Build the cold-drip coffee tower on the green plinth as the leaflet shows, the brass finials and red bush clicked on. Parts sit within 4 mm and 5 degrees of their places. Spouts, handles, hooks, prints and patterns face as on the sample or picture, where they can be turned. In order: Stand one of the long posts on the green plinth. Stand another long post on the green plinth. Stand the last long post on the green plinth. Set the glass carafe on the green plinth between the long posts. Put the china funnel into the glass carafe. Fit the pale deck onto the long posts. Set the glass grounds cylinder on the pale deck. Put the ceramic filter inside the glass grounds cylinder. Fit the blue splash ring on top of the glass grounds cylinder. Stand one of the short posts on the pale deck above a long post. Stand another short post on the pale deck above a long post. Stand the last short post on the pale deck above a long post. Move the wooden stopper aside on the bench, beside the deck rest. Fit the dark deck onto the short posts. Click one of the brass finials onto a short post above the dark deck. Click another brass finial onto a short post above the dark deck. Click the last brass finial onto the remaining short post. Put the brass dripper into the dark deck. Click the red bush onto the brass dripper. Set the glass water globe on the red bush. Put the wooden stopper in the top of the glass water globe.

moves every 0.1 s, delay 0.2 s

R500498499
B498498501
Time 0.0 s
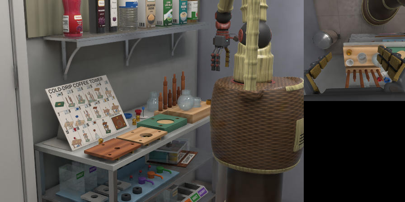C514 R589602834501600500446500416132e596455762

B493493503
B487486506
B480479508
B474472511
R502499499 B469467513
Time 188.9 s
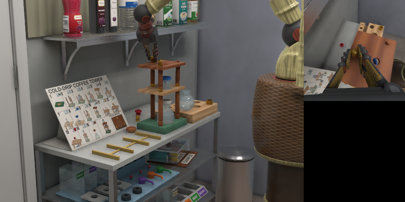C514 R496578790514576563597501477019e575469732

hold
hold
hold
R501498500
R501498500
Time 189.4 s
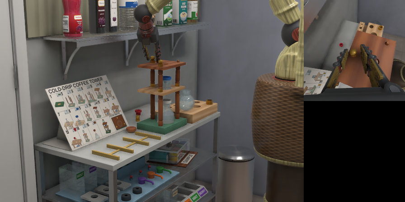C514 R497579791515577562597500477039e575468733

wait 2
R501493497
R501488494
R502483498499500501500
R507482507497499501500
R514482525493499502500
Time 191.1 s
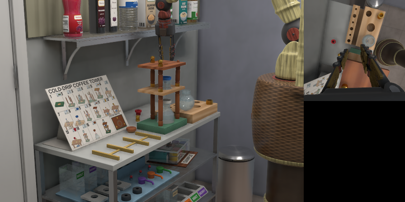C514 R516586819506598519595500469039e590462756

R510555500483506507500
R503556499483506507500
R496556498484506508500
R486554498485506508500
R478551498485506508500
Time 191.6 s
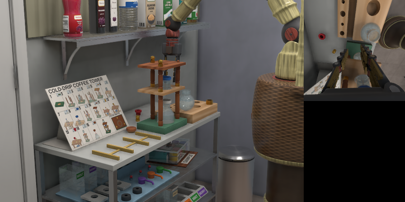C514 R520614820495599488591500459039e587475773

R468546498485506508500
R461541497486505509500
R455535497488505509500
R452530497489505508500
R451523496490504507500
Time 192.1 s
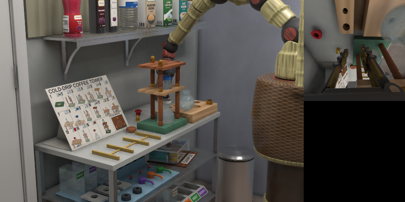C514 R506639819480591464587499450039e579502788

R454518495492504506500
R464510496495503505500
R477505496497502503500
R490500497499501502500
hold
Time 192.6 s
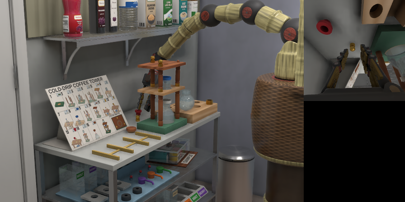C514 R485650819470583453583500445039e570529793

hold
hold
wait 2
R500498498
R500498497
hold
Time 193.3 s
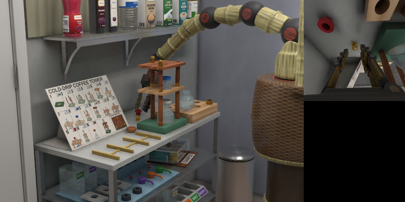C514 R483650818468582453583500444039e570531793

hold
hold
R499502496
R497507493
R495514489
R493518487
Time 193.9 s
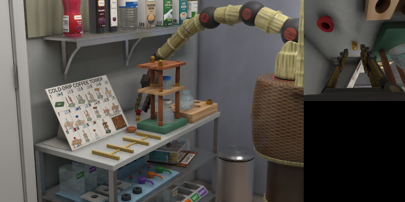C514 R482650818468582453583500444039e569531792

R494517488
R496511491500500501474
R498504495
R500501497
hold
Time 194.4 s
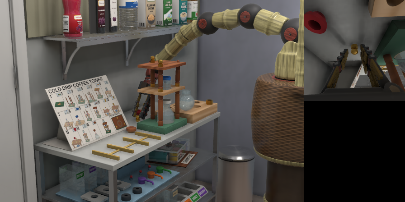C514 R479659813468582453583500445039e567538790

hold
hold
hold
hold
hold
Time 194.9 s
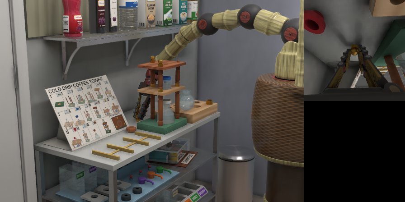C514 R479659812468582453583501445021e567539790

hold
R501498499500500500490
R501497499
hold
hold
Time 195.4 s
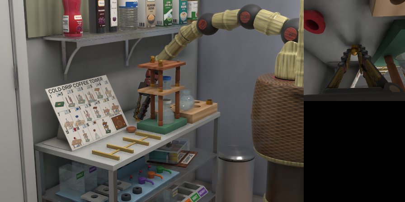C514 R479660812468582453583501445020e567539790

hold
hold
hold
R502491499
R504483500
R511472505500501500500
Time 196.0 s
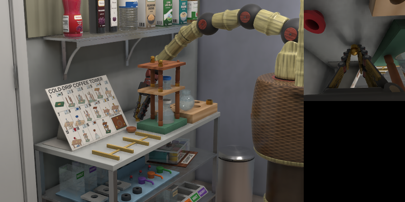C514 R479659812468582453583500445019e567539790

R522465509500501499500
R533461514500502499500
R540462517500502499500
R544465517500502499500
R544464516500502499500
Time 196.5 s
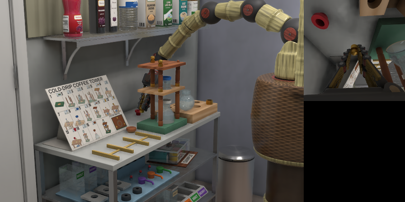C514 R486646816467583454582501443019e572523792

R543462513500502499500
R541459509
R538455505500501499500
R535453502
R531450498
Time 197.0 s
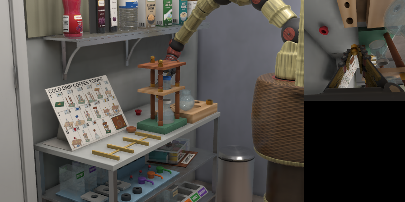C514 R508628824465583456579501439019e586501794

R527448493
R523446489
R520445486500498500500
R517446481
R515447477499497500500
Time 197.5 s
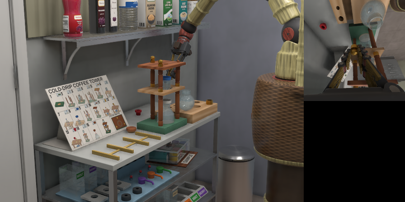C514 R523603823465583457579501438019e598479787

R512451470498497499500
R509456463498496500500
R505469457499496500500
R502481456499497500500
R500492464
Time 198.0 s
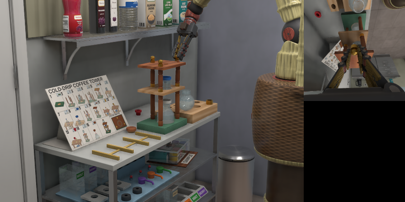C514 R530579810467583455581501442019e608462773

R499497476499498500500
R499499489
hold
hold
hold
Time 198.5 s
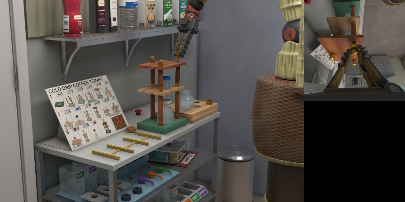C514 R530574795468583453583500445019e610456764

R502500499
R502502499
R501505499
R501506499
R501507499
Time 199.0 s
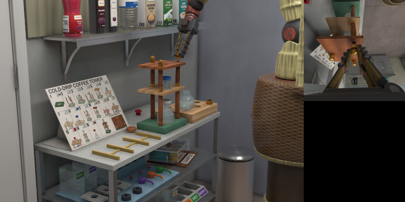C514 R530575795468582453583500445019e610456764

R501507499
R501505499
hold
Re493499507
hold
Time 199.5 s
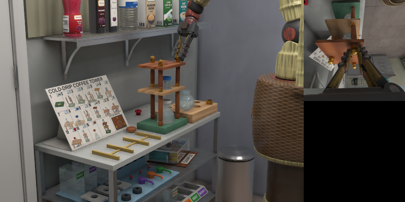C514 R530579796468582453583501445019e609458766

hold
hold
R502503498
R503508498501500499500
R503512498
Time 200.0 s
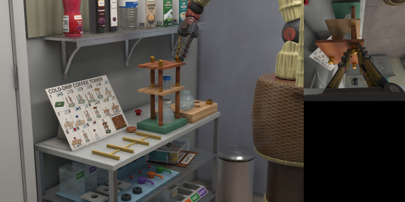C514 R530579796468582453583501445019e609457766

R503515498501500498500
R503516498
hold
hold
hold
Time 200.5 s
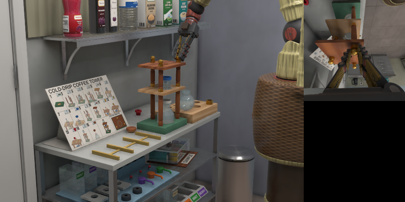C514 R530579796467582453583501445019e608458767

R502508497501500498500
R501501497500500499520
R501500497
hold
R502499496
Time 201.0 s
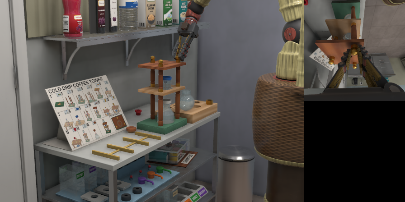C514 R530579796468582452583500445019e608458767

hold
hold
hold
hold
hold
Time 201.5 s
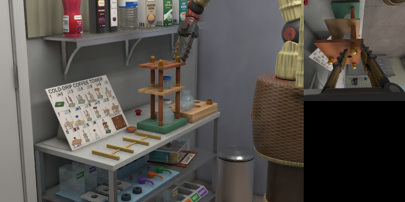C514 R530579795468582453583500445039e609457766

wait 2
R503494502
R506490506
R510491511501502499500
R516498515503505498500
R522510522505509496500
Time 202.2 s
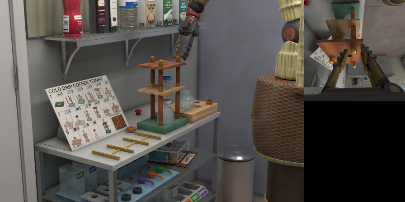C514 R531577797468582453583500445039e609457766

R528521527507512495500
R530530530508513494500
R529534531508514493514
R526536532508515492500
R525538532507515491500
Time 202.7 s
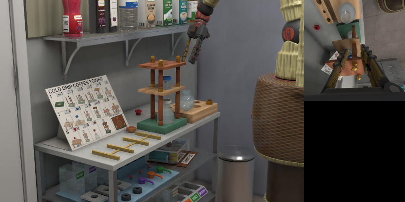C514 R544586810468589467572500431039e614456768

R525538532507515491500
R525538532507515491500
R525538531507515490500
R525538531506516490500
R525537531505516490500
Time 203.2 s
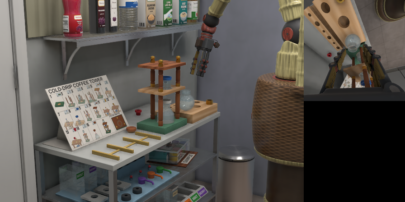C514 R556606827475595484552500414053e614462775

R525538530505515490500
R525538530505515490500
R524538529504515490500
R522535527503514490500
R519532524503512491500
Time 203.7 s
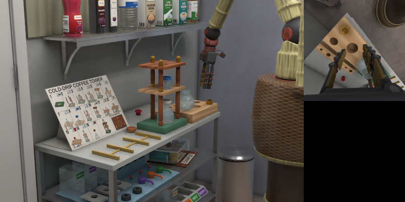C514 R569626843489599496527500404053e611473787

R514523518503509494500
R510514510502506496500
R505505504
hold
hold
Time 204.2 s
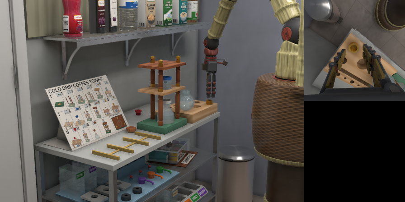C514 R576639852500600500511500401053e608484796

hold
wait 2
R500499499
hold
R500498499
hold
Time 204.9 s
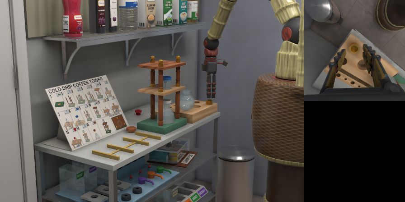C514 R576639853500600500511500401053e608485797

R500498499
hold
R500502499
R501506499
R501514499
R501518499
R501516498
